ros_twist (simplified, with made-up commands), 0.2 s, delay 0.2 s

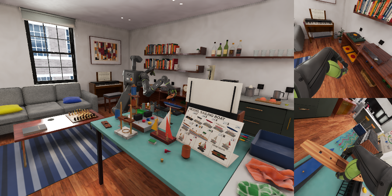R -14 -762 1028, -2 -2 -100, 22 -98 1, 52, tips 14 10 124, 23 77 125, 6 77 125, -10 43 56, -22 42 50. L 690 131 1167, 70 -11 -71, -18 -98 -2, 4, tips 15 -33 124, 16 -58 125, 6 -45 63, -10 -43 56, -22 -42 51. Base. Camera -1448 -1689 1404, 71 66 -24, 69 -73 3

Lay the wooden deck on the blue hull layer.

right_twist: {linear: {x: 0.040, y: 0.013, z: 0.014}, angular: {x: 0.01, y: -0.01, z: 0.64}}
right_gripper: {position: 0.038}
right_thumb: {thumb_x: 0.000, thumb_y: 0.000, thumb_z: 0.000}
right_index: {index_x: 0.000, index_y: 0.000, index_z: 0.000}
right_middle: {middle_x: 0.000, middle_y: 0.000, middle_z: 0.000}
right_ring: {ring_x: 0.000, ring_y: 0.000, ring_z: 0.000}
right_little: {little_x: 0.000, little_y: 0.000, little_z: 0.000}
left_twist: {linear: {x: 0.000, y: 0.000, z: 0.000}, angular: {x: 0.00, y: 0.00, z: 0.00}}
left_gripper: {position: 0.000}
left_thumb: {thumb_x: 0.000, thumb_y: 0.000, thumb_z: 0.000}
left_index: {index_x: 0.000, index_y: 0.000, index_z: 0.000}
left_middle: {middle_x: 0.000, middle_y: 0.000, middle_z: 0.000}
left_ring: {ring_x: 0.000, ring_y: 0.000, ring_z: 0.000}
left_little: {little_x: 0.000, little_y: 0.000, little_z: 0.000}
cmd_vel: {linear: {x: 0.000, y: 0.000}, angular: {z: 0.00}}
